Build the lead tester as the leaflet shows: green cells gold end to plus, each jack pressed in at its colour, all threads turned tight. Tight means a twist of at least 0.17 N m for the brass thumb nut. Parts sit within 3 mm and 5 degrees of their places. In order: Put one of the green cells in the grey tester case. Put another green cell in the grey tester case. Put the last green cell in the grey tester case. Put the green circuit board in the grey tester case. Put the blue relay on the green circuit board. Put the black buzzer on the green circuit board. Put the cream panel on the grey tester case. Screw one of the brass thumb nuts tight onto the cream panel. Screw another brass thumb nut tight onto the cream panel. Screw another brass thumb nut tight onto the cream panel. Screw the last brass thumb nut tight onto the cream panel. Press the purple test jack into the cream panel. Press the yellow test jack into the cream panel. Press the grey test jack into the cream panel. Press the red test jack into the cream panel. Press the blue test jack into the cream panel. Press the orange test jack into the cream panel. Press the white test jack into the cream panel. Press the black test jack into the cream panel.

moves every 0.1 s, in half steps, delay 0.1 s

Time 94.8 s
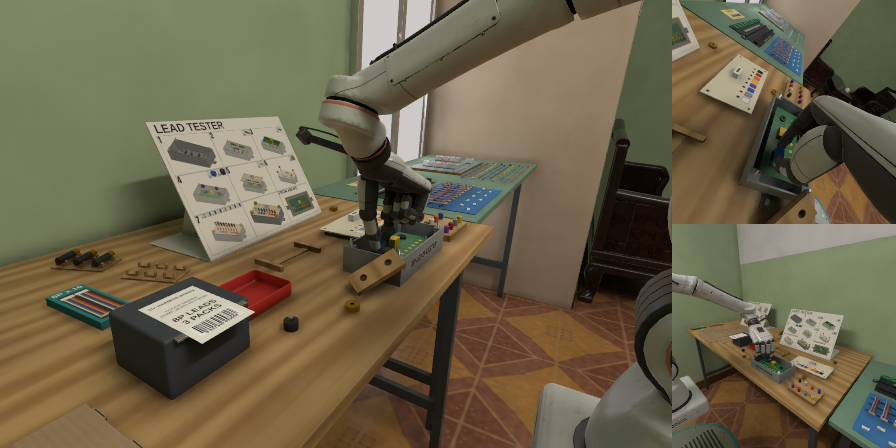C518 R523565430502600506565495576005t518545676i524580678m510564589r485561579l468559572e581464339

R501508497
hold
Rt507532489i505469486
hold
Rt508537485i507464482
R501510497t508541483i508461480
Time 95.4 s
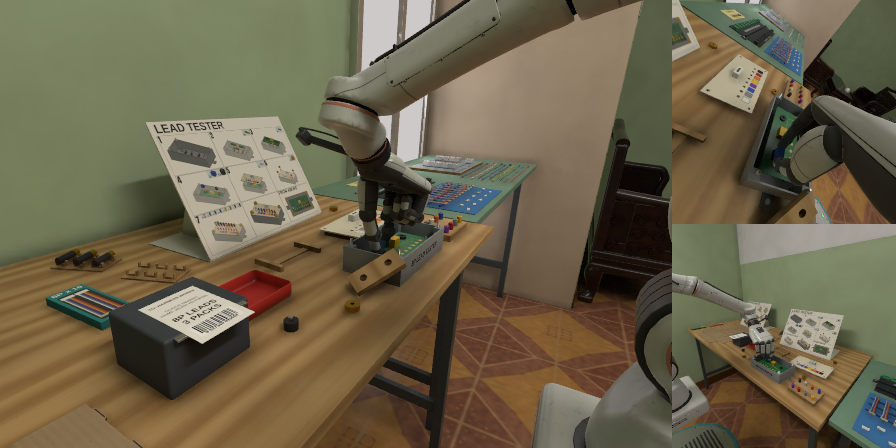C518 R523565430502600506565494576005t519545676i523580677m510564589r485561579l468559572e581464339

R501514497t508542482i508460479
R501516497
R501520497
R501522497
R503524496
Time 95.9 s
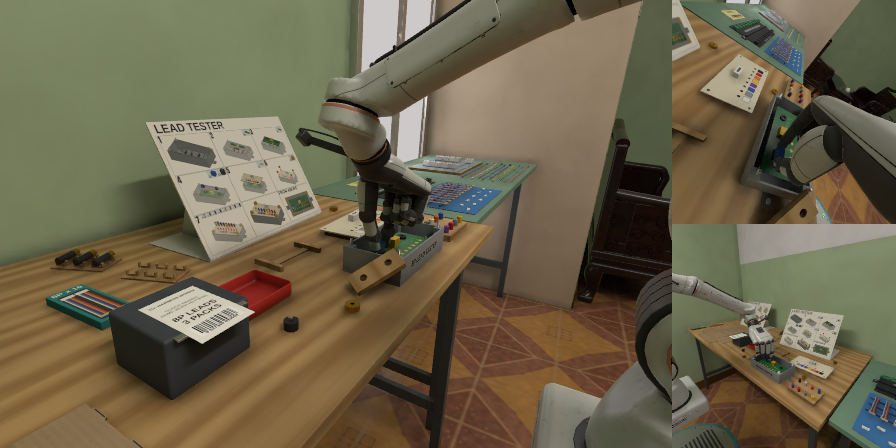C518 R523566430501600506565494576005t518546675i523580678m510564589r485561579l468559572e581464339

hold
hold
R502522499
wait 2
R501526497
R501528497
R503528496
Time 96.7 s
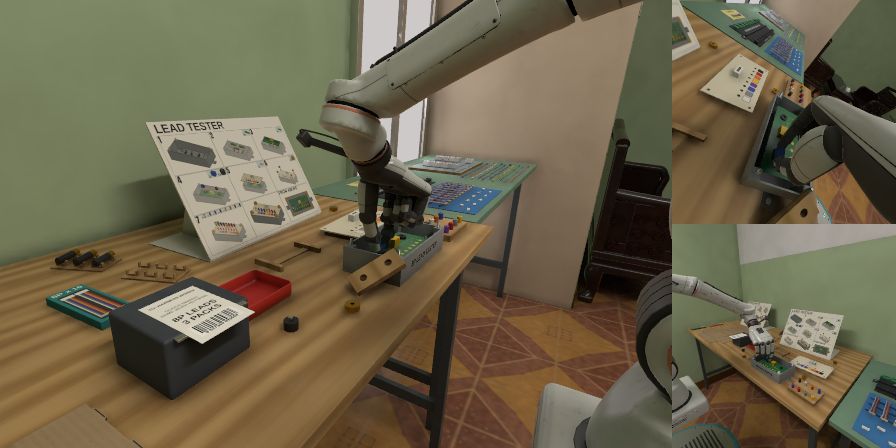C518 R523566430501600507565494576004t518546675i523580678m510564589r485561579l468559572e581464339

hold
hold
R502512499t505531489i505468485
R500500500t502511497i502489496
R500498500t500499500i499500500
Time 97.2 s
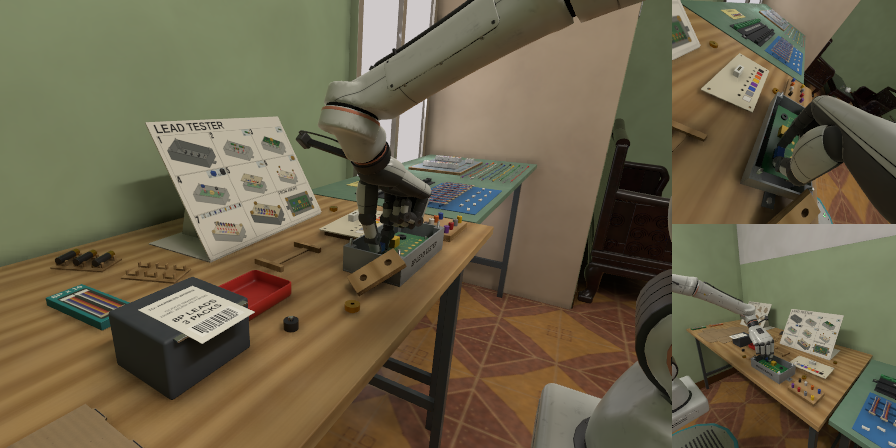C518 R523567430502600506565495575005t519545675i525580678m510564589r485561579l468559572e581464339

Ri499501500
R502498499t500499500i499501500
R502496499t500499500i499501500
hold
Rt500500499i500501499
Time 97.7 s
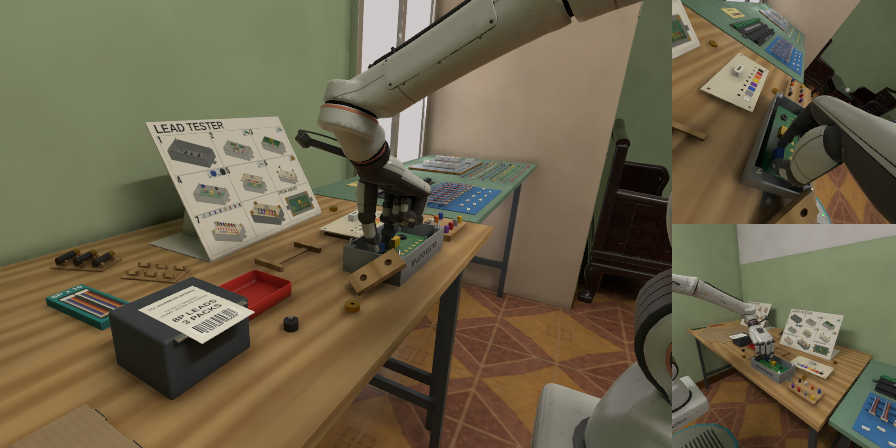C518 R523566430502600506565494576010t518542676i523583678m510564589r485561579l468559572e581464339

hold
hold
R500484500t503500502i499505501m499498516r501496514l502496512
R503464501t503501502
R503444501t503502501
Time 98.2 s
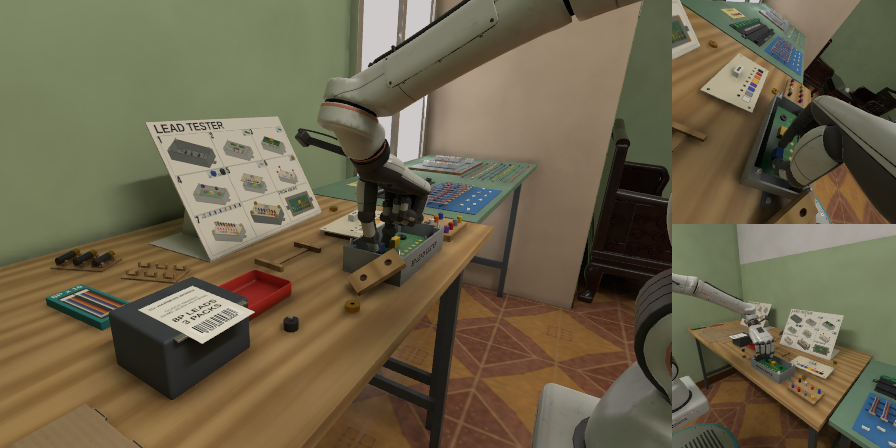C518 R523564430502600506565494576011t520542676i523586678m509561598r486558587l470556579e582464339

R501434497i500498499
R498436480t500502500i499500500l500500501
R496448463
R495470455
R495488457
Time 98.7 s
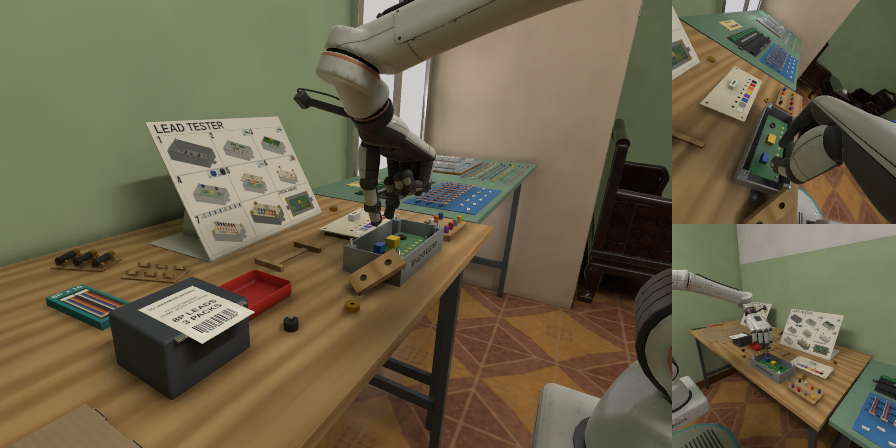C518 R523548425502600506565494576009t521544677i522588678m509562605r486557593l470555585e588463334

R497500474
R500502491
hold
hold
Ri501500500
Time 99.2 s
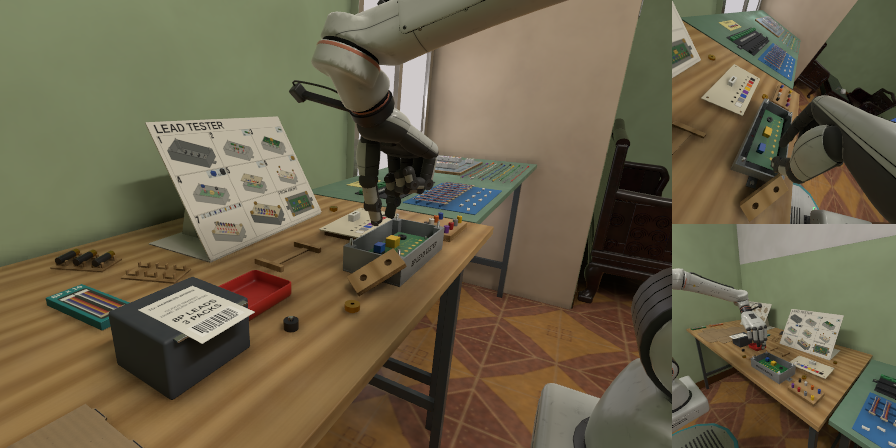C518 R522548420502600506565494576009t521545677i522588678m509562605r486557593l470555585e589463333

Rt500494502i500509502
Rt499476503i499528503
Rt500461502i499543501
Rt500450497i500544497
Rt501463496i501526497
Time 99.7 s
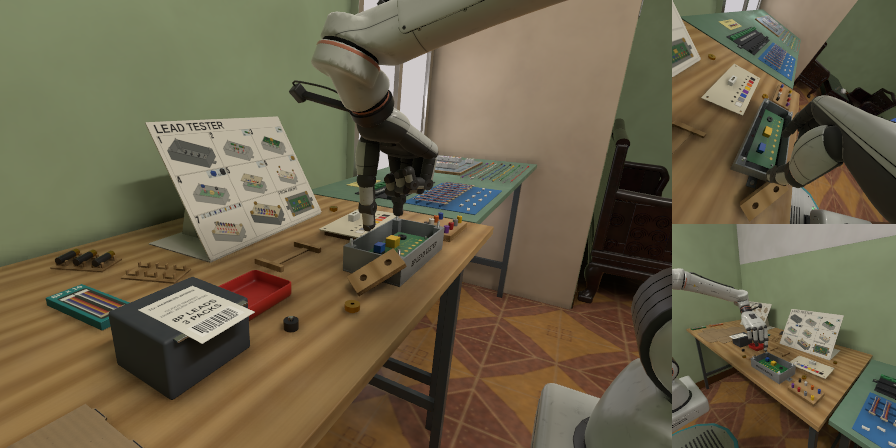C518 R522548420502600506565494576069t521506679i521631680m509562605r486557593l470555585e589463333

Ri500515497
Rt500493498i500508498
Rt500498499
hold
R500498500t500507501i500498500
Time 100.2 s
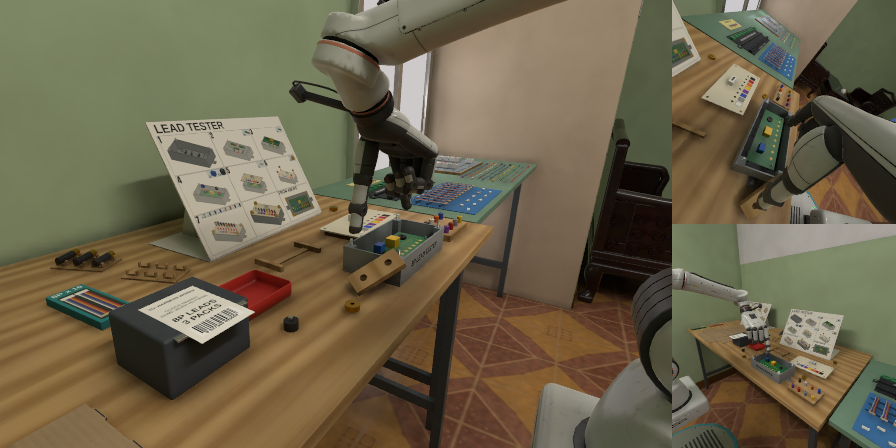C518 R522548420502600506565494576099t522485675i522648676m509562605r486557593l470555585e589463333

R493498508t500513502i500492502
R488500516t500517501i500487501
R492500514t500513500i500485501
Rt500510500i500488500
Rt499511500i499488500
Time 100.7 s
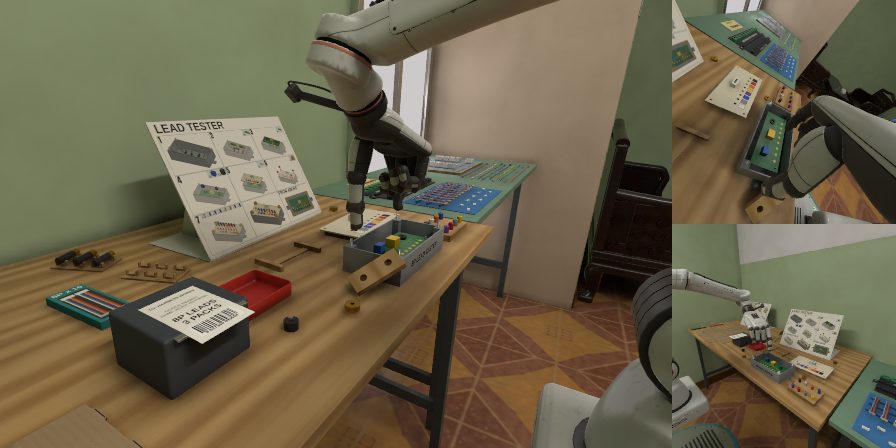C518 R520548422502600506565494575068t522506677i522629678m509562605r486557593l470555585e586463335

R502500499t500515500i500488500
Ri500488500
Rt500509496i500488495
Rt500508491i500488488
Rt501509483i502488481
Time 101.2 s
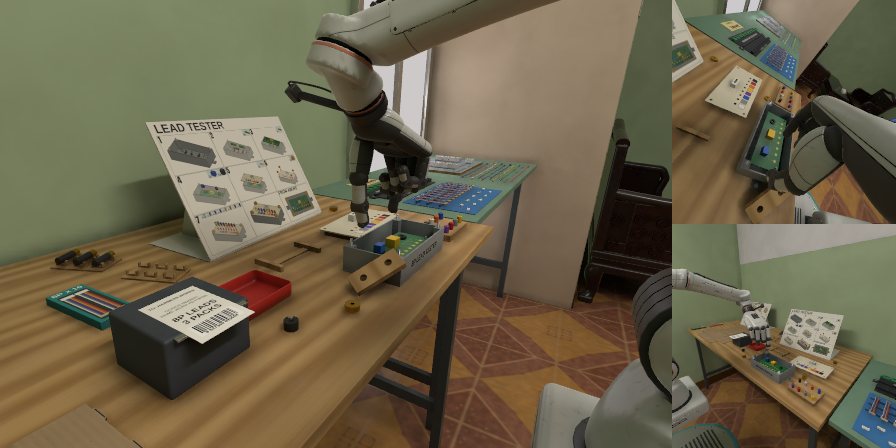C518 R520548422502600506565494576041t522523673i521609672m509562605r486557593l470555585e586463335

Rt501507486i501495489 B494500500
Ri501497491 B480500500
Rt501506494i499500501 B464500500
Rt500503495i500498496 B455500500
Rt502501497 B454500500
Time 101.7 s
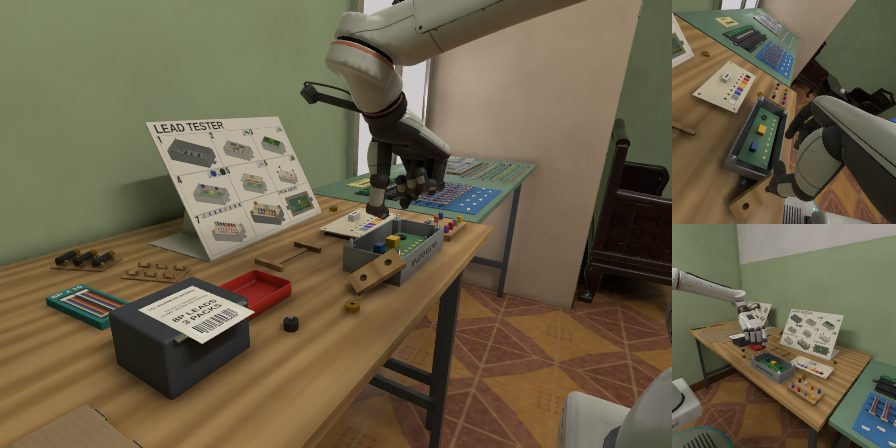C518 R532548415502600506565494575027t523533656i523602659m509562605r486557593l470555585e598463328

Ri501499497 B463500500
Rt500499500 B478500500
hold
hold
hold
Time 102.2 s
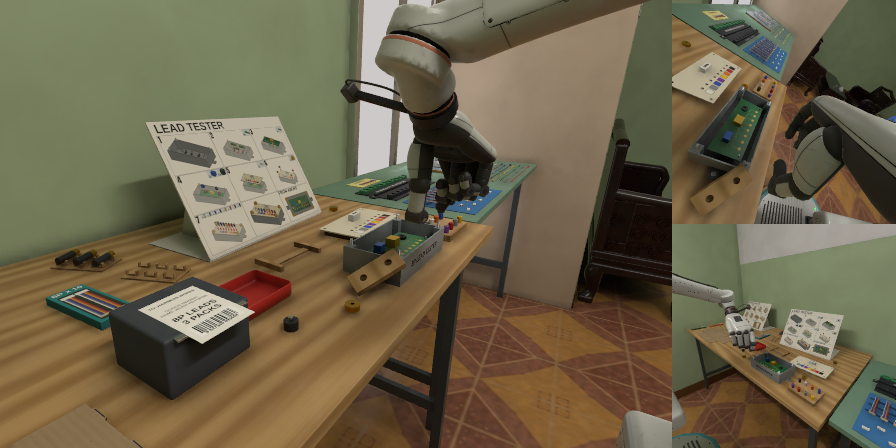C518 R540548410502600506565494576028t523532655i524601656m509562605r486557593l470555585e607463322

hold
hold
hold
hold
R494504497500492496500
R484508495499482489500
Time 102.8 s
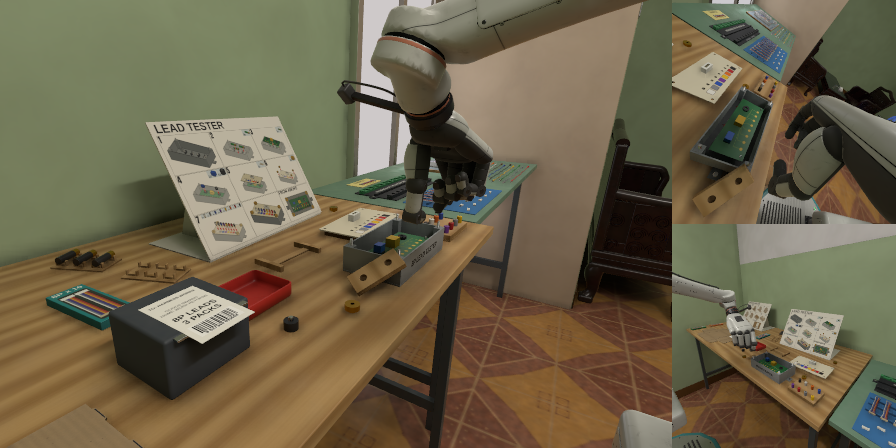C518 R540548410502600506565494576028t523532655i524601656m509562605r486557593l470555585e606463322

R475514491498472483500
R468518488498464480500
R464522485501458477500
R462522485504454475500
R461522483505454477500
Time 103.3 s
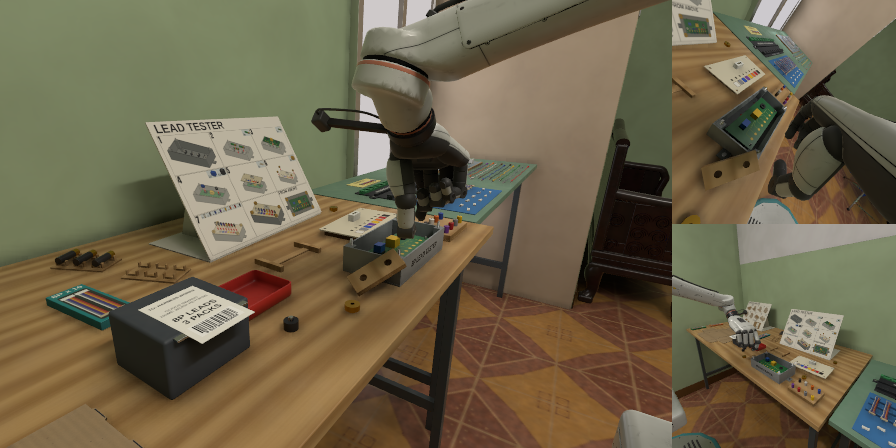C518 R533553407520598509535485592028t523532655i524601656m509562605r486557593l470555585e602464324

R463524482507456476500
R464526481511456478500
R463526479513454479500
R466524480514456481500
R467522482514458483500
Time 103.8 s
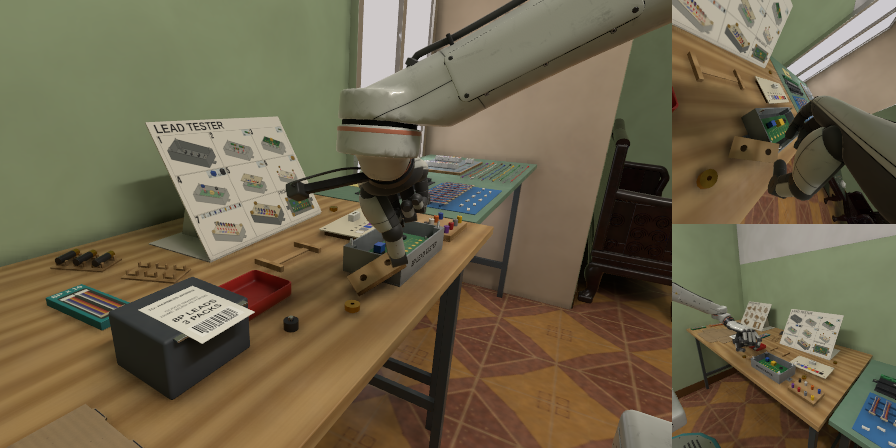C518 R523559403534589530488472595028t523532655i524601656m509562605r486557593l470555585e599464323

R473520485514464488500
R481516486513470491500
R488512491510478492500
R492508493505486497500
R496504497503492501500
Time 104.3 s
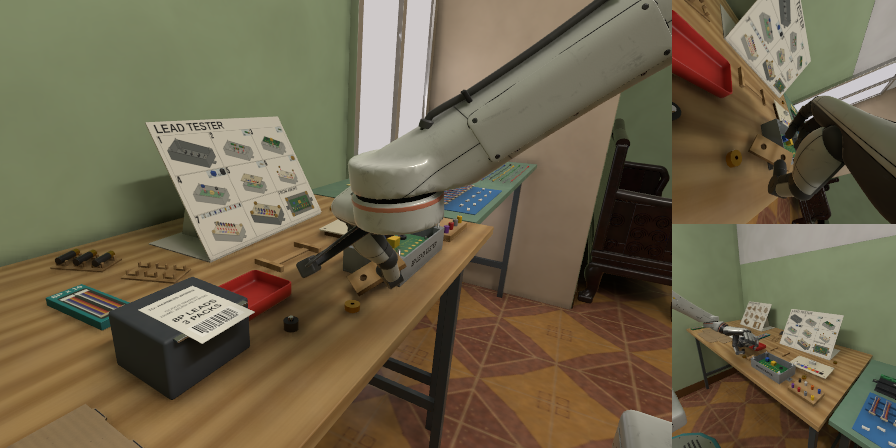C518 R516563400533580550458465584028t523532655i524601656m509562605r486557593l470555585e599464322

hold
hold
hold
hold
hold
R503502505t499499502i499501502
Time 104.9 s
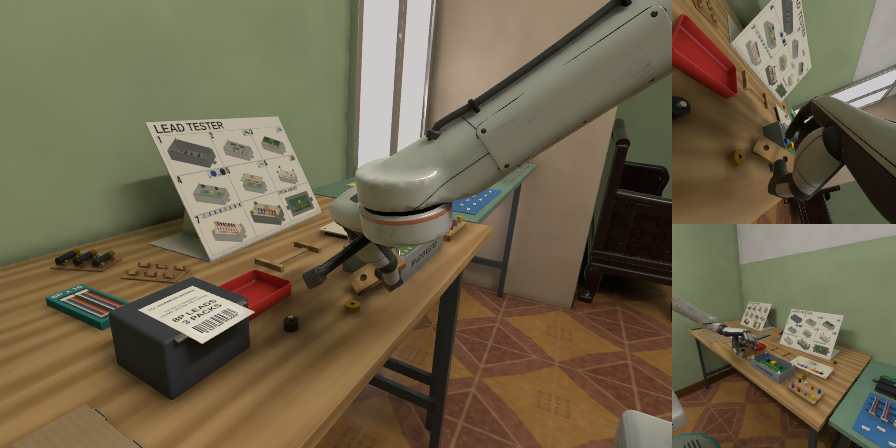C518 R516564400531580551456464583028t523532655i524601656m509562605r486557593l470555585e599464322

R505506509
R506510510
R508510510503500501500
R507510508
R503506505
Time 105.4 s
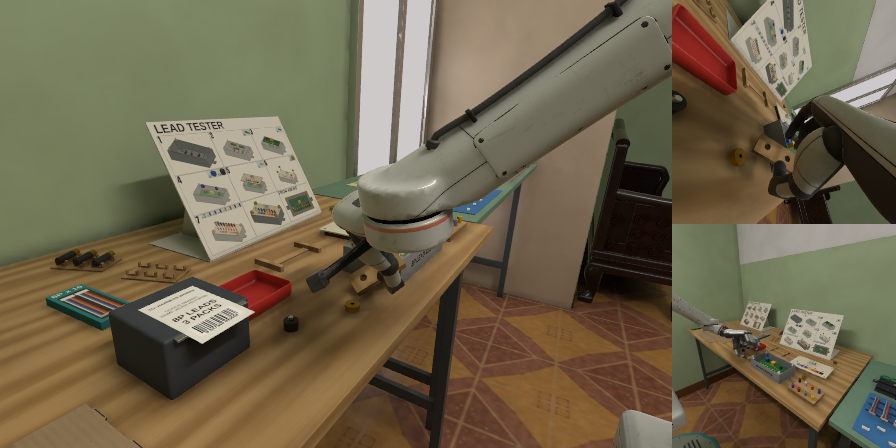C518 R517566402531580552456463582029t523531657i523602658m509562605r486557593l470555585e598464322

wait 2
R502500499
hold
R503502501
R507512508
R510522515
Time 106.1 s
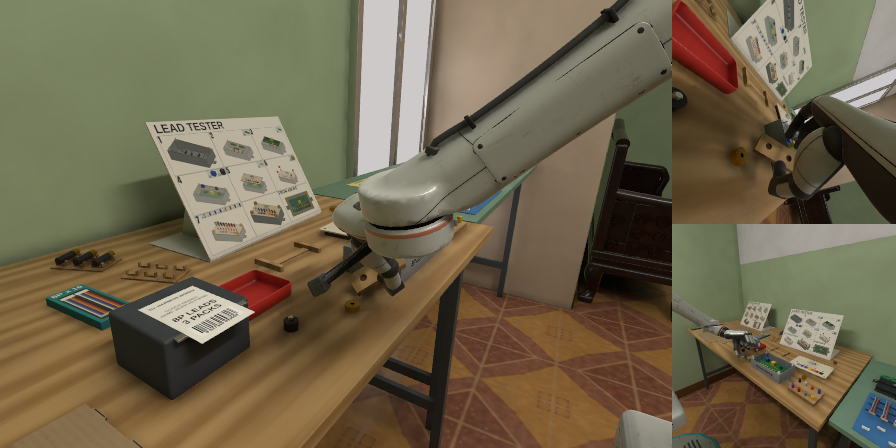C518 R517567403531580552456463582029t523531657i523602658m509562605r486557593l470555585e597464323

R511524517
R511518512
R507510505
hold
hold
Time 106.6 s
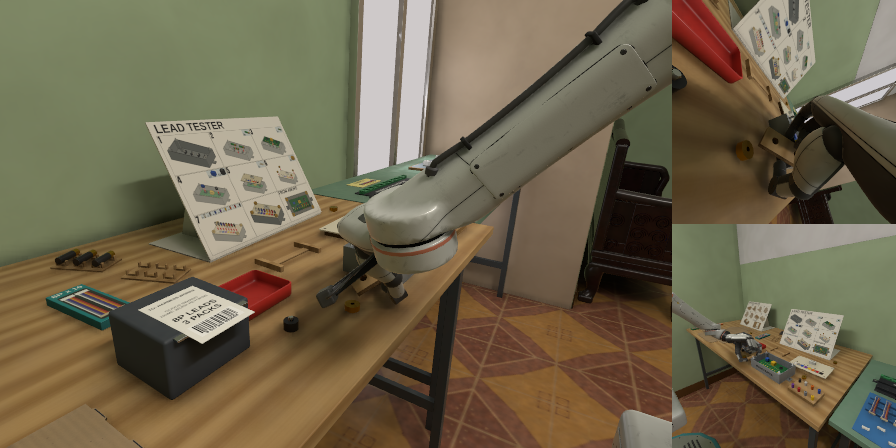C518 R520572406531580552456463582029t523531657i523602658m509562605r486557593l470555585e595465324

Rt501503498i501498498
Rt501505498i501495498
hold
Ri500495500
Ri500495500
Rt501504500i501495500
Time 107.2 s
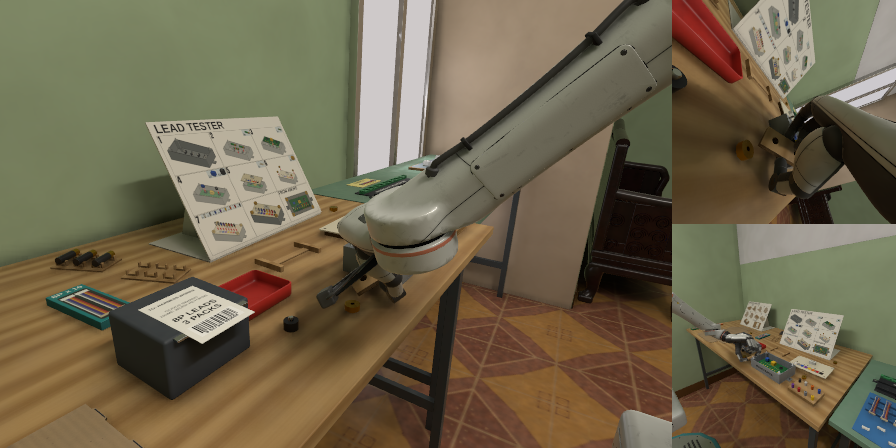C518 R519572406531580552456463582022t523536655i524596657m509562605r486557593l470555585e595465324

Rt501505500i500499500
Rt500502499i500498499
Rt500504498i501495498m500500497r500500497l500501497
Rt500506497i501492496m500500495r500500496l501501496
Ri501492497r500500496
Rt500507498m500500495r500500496l501501496
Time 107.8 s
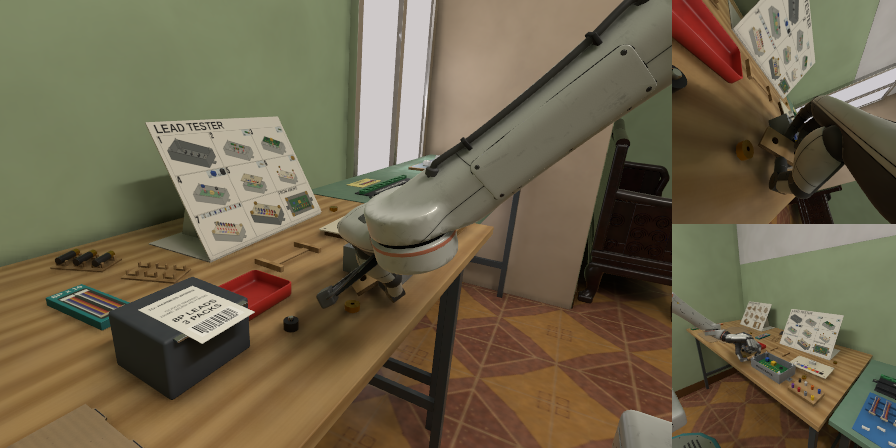C518 R519572406531580552456463582019t524537654i524594656m509562601r486557590l470556581e595465324

Rm500500496r500500496
Rt501507498m500500496r500500496l501501497
Rm501500496r499501496l500501497
Rt501508498i501492498m501500496r499501496l500501497
R501484502i502491497m500500496r500501496l500501497
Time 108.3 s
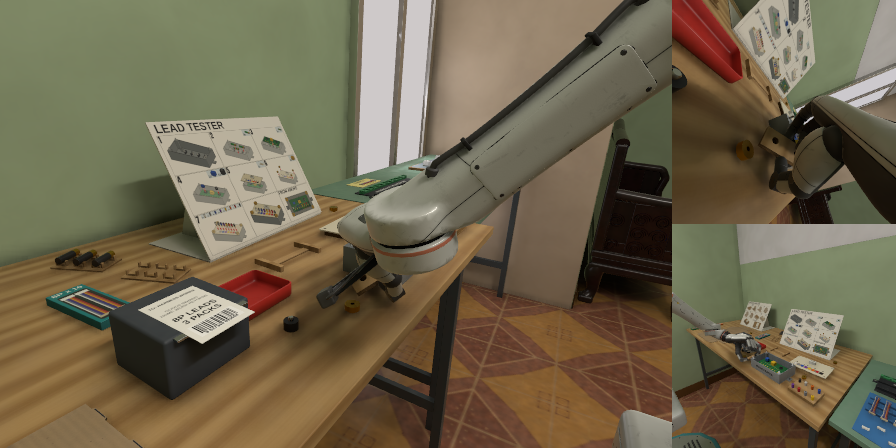C518 R519572406531580552456463582019t524538654i524594656m509562595r486558584l470558576e595465324

R499468498498502501500m500501496r500501497l500501497
R491460484494512506500t500509497
R482462467487522509500i501491497m500502498r499502498l500501498
R470478446481532515500
R462498432477538517500
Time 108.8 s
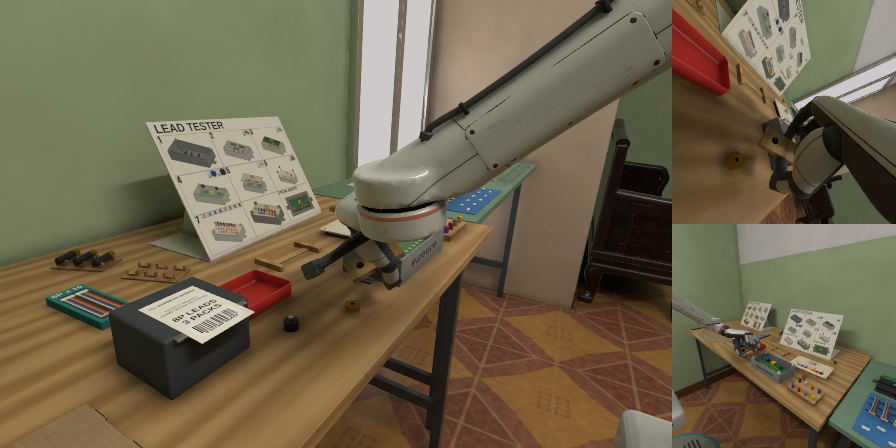C518 R517564400532585543469467589019t523538654i525593656m509564590r486560580l469559573e596464323

R458510425477540520500
R459516422479542523500
R462516423481540524500
R462516423482540526500
R466516425485540527500
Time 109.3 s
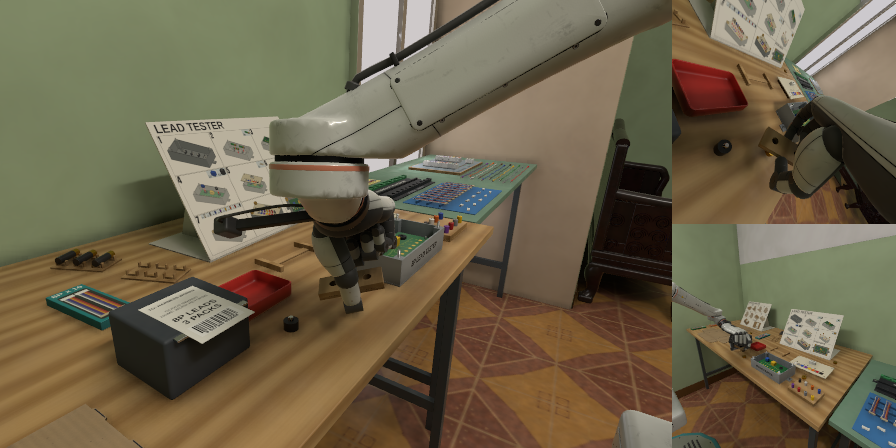C518 R505568378523596516510482598019t523538654i524593656m509564590r486560580l469560572e584467322

R467514429488538527500
R473512439492532523500
R478510448495526519500
R484508463494518515500
R491504475496512509500
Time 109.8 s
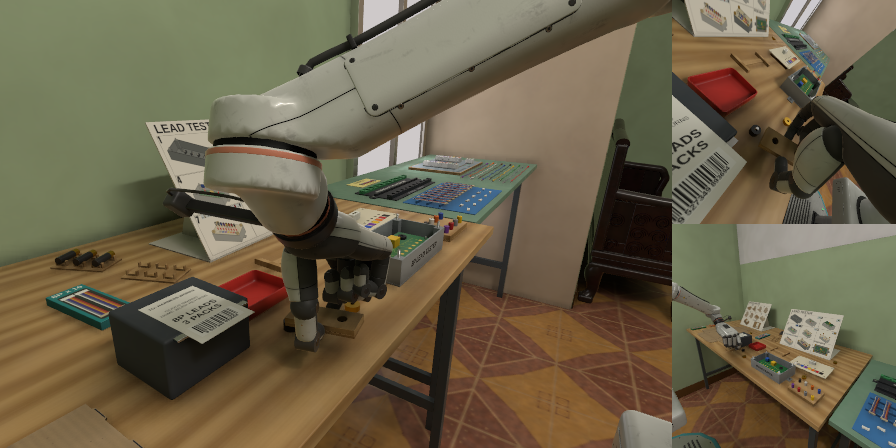C518 R496572360505600504542494591019t523538654i524593656m509564590r486560580l469560572e580469320

R496502489497506506500
hold
R503498501
hold
hold
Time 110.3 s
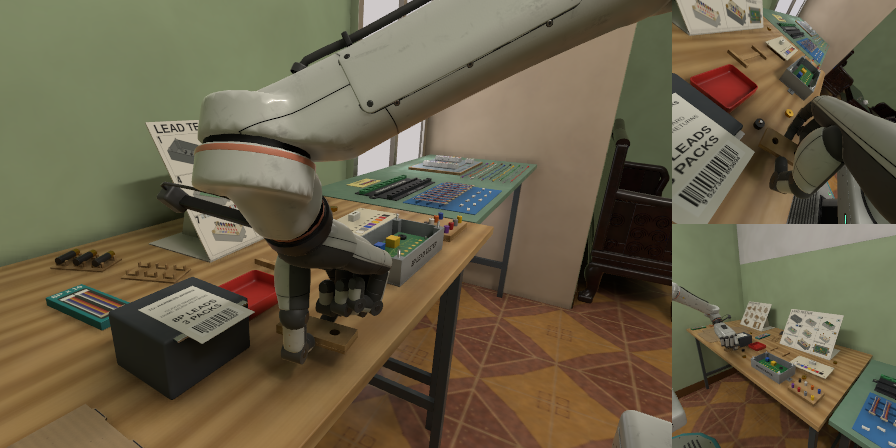C518 R495573358501600503545497589019t523538654i524593656m509564590r486560580l469560572e580469320

hold
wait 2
R501514502502502499500
R499528503503502498500
R498530501
R500522500503500501500
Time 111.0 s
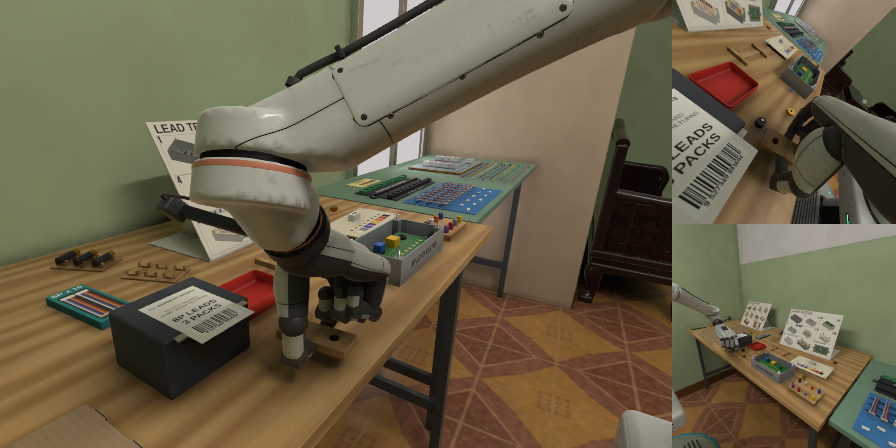C518 R495577358502600504546495589019t523538654i524593656m509564590r486560580l469560572e576470320

R503512501t502509498m500500499r500501499
R503502501
hold
hold
hold
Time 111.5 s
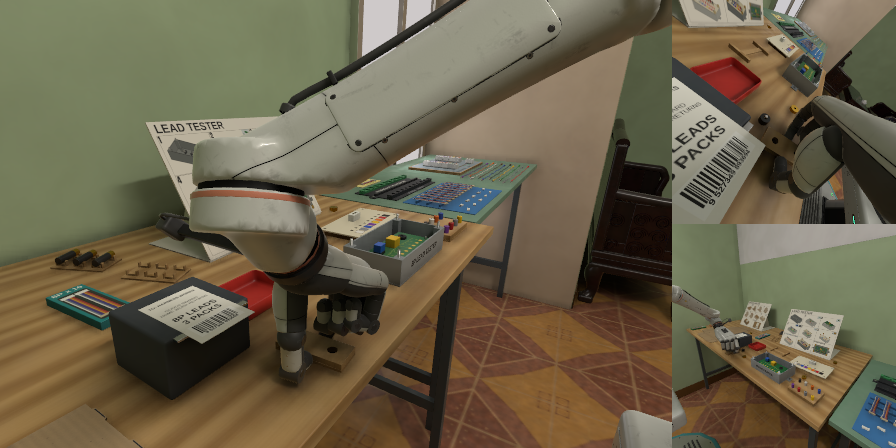C518 R495579358502600505546495589019t524538655i524593656m509564589r486561579l469560572e576470320

R503502501
R503504501
R503498501
hold
hold
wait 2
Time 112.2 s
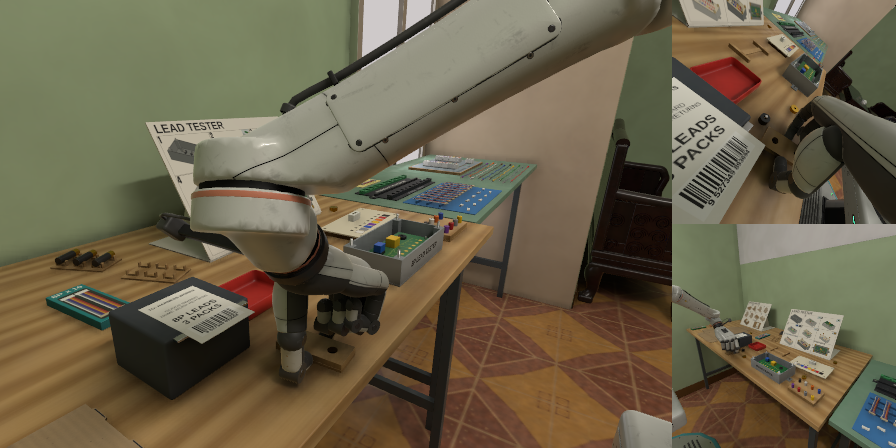C518 R495579358502600505546495589019t524538655i524593656m509564589r486561579l469560572e576470320

hold
Rt500507497i501493497
R505500502502498499500t500503499i500497499
Rt500499500i500501500
hold
Rt500498500i500501500
R503498501t500497501i500502500
Rt499495501i499505500m500500501r500500501l500500501
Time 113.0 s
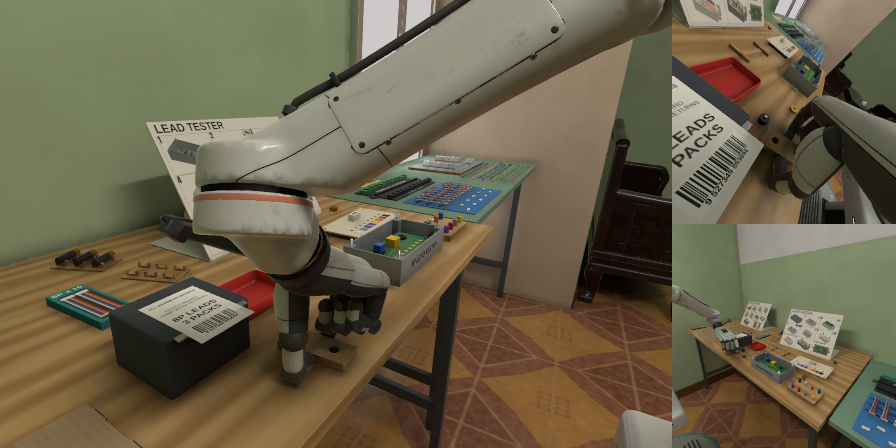C518 R495579358502600506545494589022t524536654i524596657m509564589r486561579l469560572e576470320

Rt498493503i499507500m500499507r500496504l500499502
R501496502t498493503i499504500m500499508r500497509l501497507
R501494502t498494503m500500508r500499506l502495507
R502490499t499495502m500500508r500500504l501498507
R502482499m500499507r500500503l500500504
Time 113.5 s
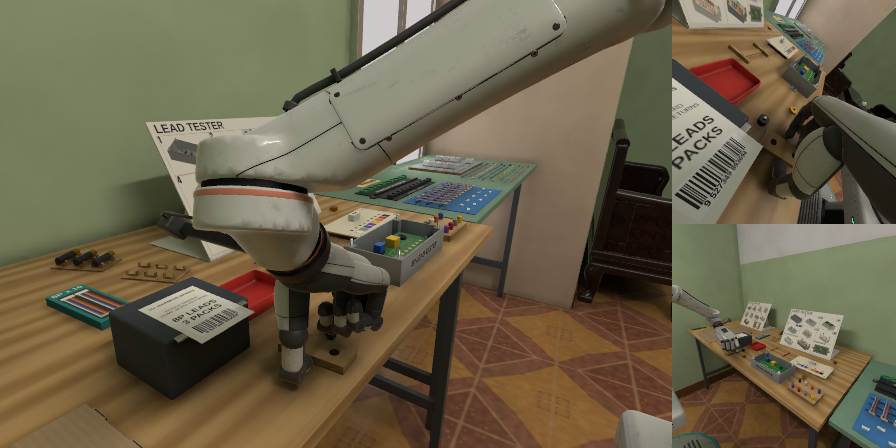C518 R495578358502600506545494589032t522529657i523602657m509563598r486558587l470555579e577470320

R503470501t500501498m500499506l500501504
R503464501t501504497r500500503
R501470502t501504498r500500503l501500502
R500480500r500500503
R501490502r500500503
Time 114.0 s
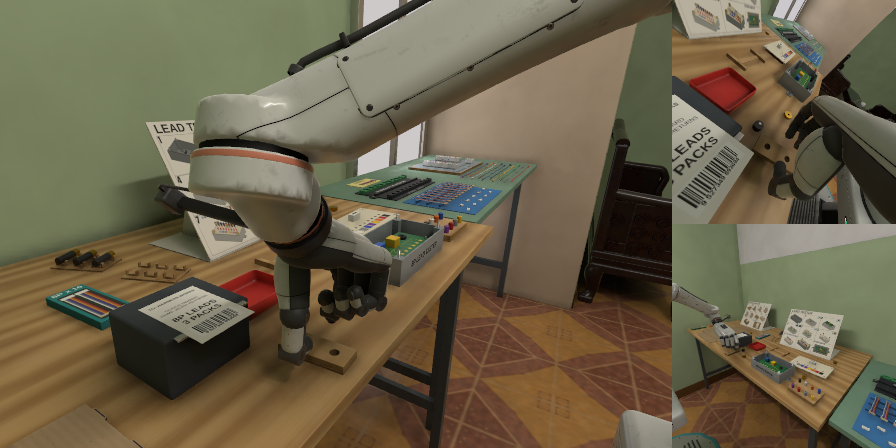C518 R495571358502600506545494589030t523531656i523602657m509562605r486557592l470556584e579469320

R503496501
hold
hold
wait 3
R500500504501502506500t501505499i501495500
R499502510504502511500
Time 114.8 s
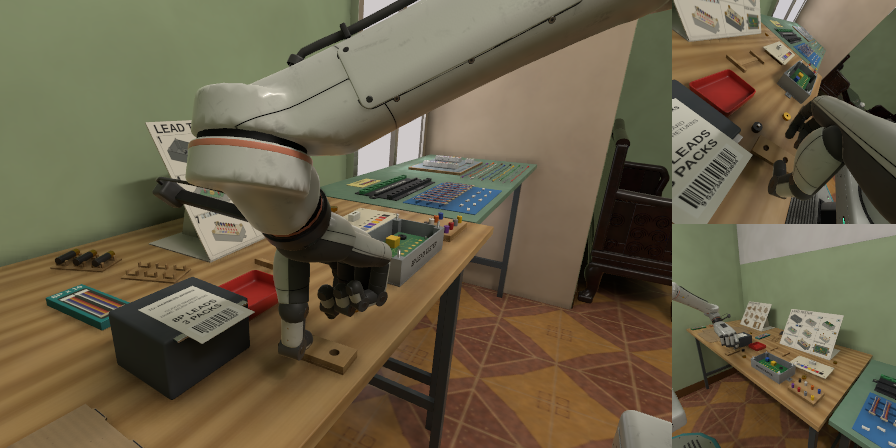C518 R495571358502600506545494589029t523531656i523602657m509562605r486557594l470556584e580469320

R499502514507502517500
R496504518510504522500t500503500i500495500
R496506523512506525500t500504500
R496508525513506527500
R495508523515504528500t501504498i501495498m500500499r500500499l500500499
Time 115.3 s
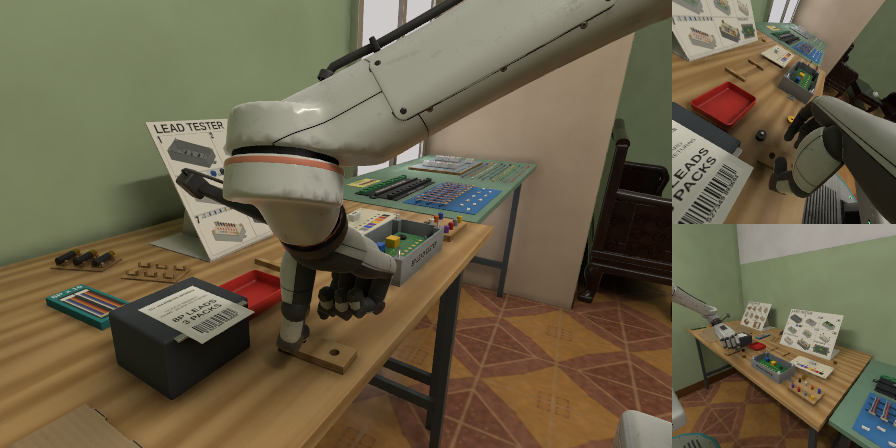C518 R493572364483598514550496587018t524538655i524594657m509562605r486557594l470556584e585467320

R495508521515504526500t500499500i500499500m500500501r500499500l500499500
R498506517512504521500t500501499i501497498m499500500r500500499
R499506514510504517500t500500501i500502501m500500501r500500501
R497504511508502514500
R498502508505502509500i499502501
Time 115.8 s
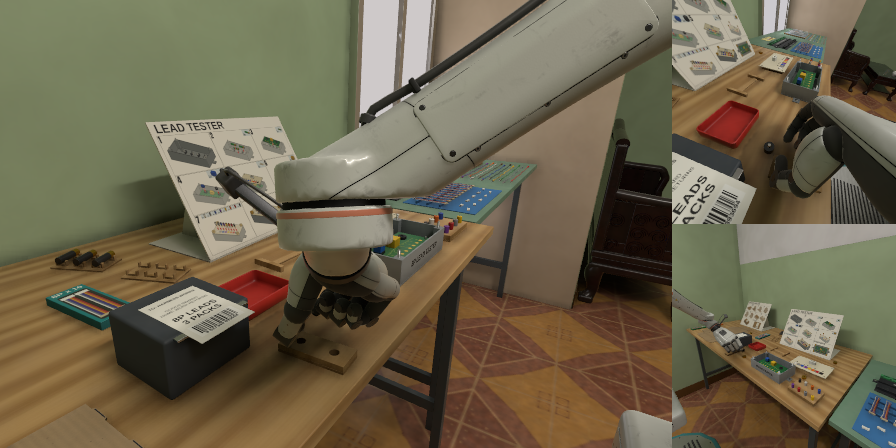C518 R490574369464590526554497584015t524540654i525592656m509562605r486557594l470555584e588466320

hold
R503498501501500502500
R503498501
hold
hold
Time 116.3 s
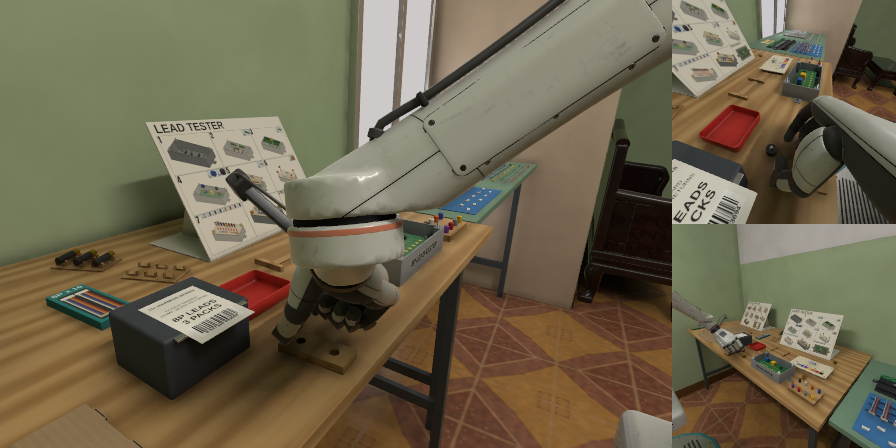C518 R489575370461588527554497584016t524540655i524593657m509562605r486557594l470555584e588466320

hold
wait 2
R487498509
R476500518
R474510519
R481522515
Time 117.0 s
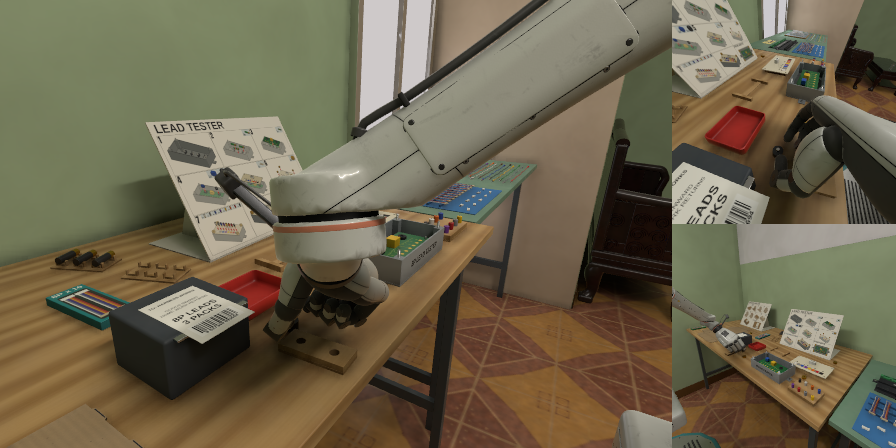C518 R485576373462588527554497584016t524540655i524593657m509562605r486557594l470555584e584467320

R490522508
R499516503500500500500
R502508499
hold
Rt500503500i501497500
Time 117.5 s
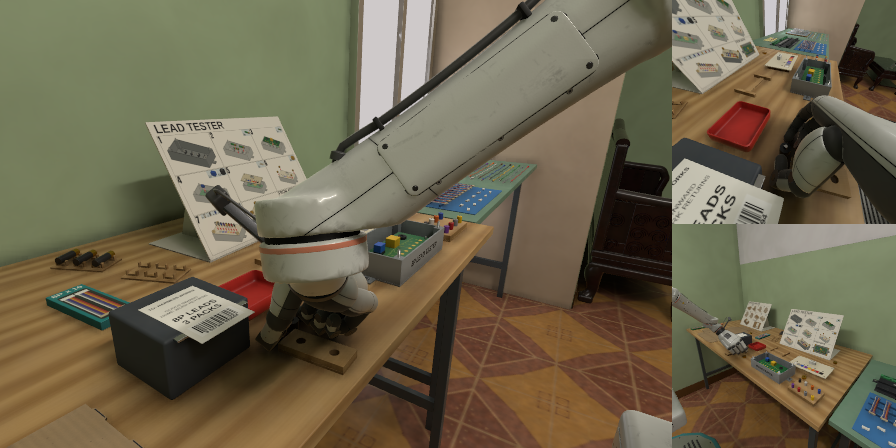C518 R484580374462588527554497584015t525541654i524593657m509562605r486557594l470555584e581469321

Rt500505500i501495500
hold
Ri500495500
Ri500495500
Rt499501500i500495500
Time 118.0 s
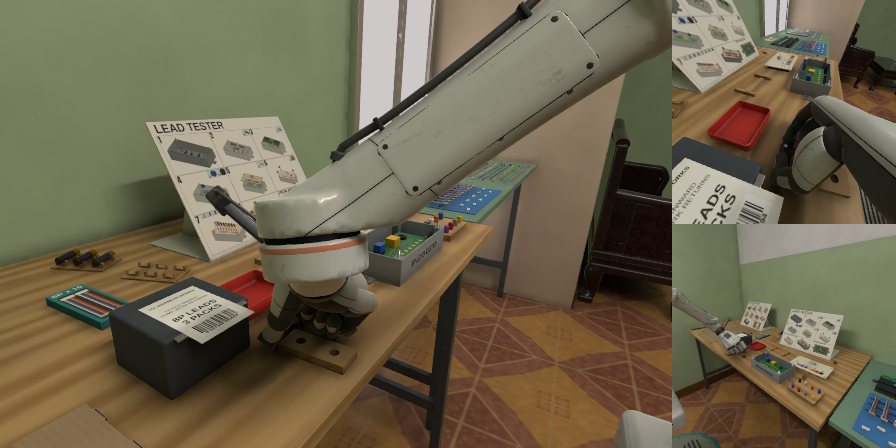C518 R484580374462588527554497584007t525545654i525587657m509562605r486557594l470555584e581469321

Rt499498500i500499499
Rt500501499i501498498m500500498r500500497l501501498
Rt500503499i501497498m500499495r500500496l501501496
Rt500503499r500500496
Rt500504499m500500495r500500496l501501496
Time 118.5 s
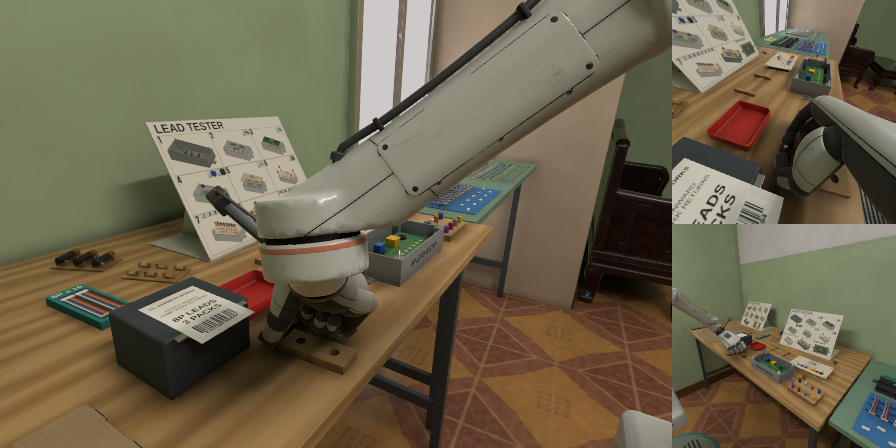C518 R484580374462588527554497584006t525545654i526585656m509561601r486557590l470556581e581469321

Rt500502500i500498500m500500495r500500496l501501497
Rr500500496l500501497
Rm500501497r499501497
R501494502m500501499r499502498
R501490502503500501500
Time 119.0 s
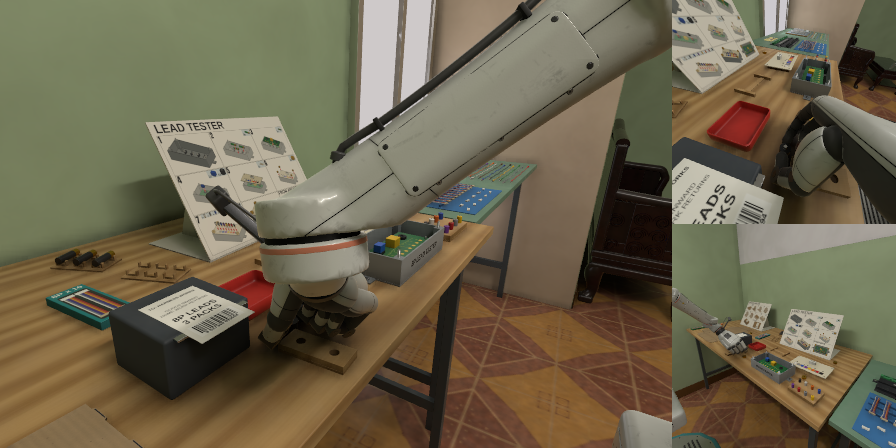C518 R484579374462588527554497584007t525545654i525585657m509562595r486558585l470557577e581468321

R503480501
R503472501
R503464501
R503462501499498498500
R505468502493484488500
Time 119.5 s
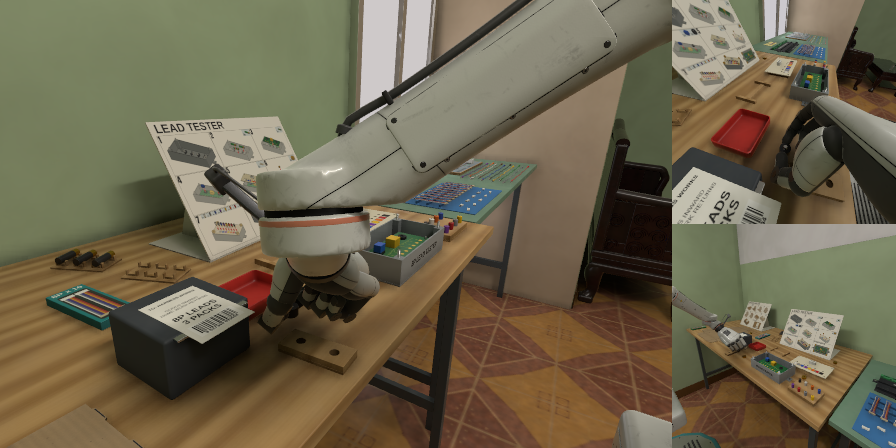C518 R484572374462588528553497585007t525545654i525585657m509562596r486559585l470557577e585467320

R512480505487468477500
R515488506487462473500
R515494506489462472500
R512496505492462473500
R512496505495460471500t500503499
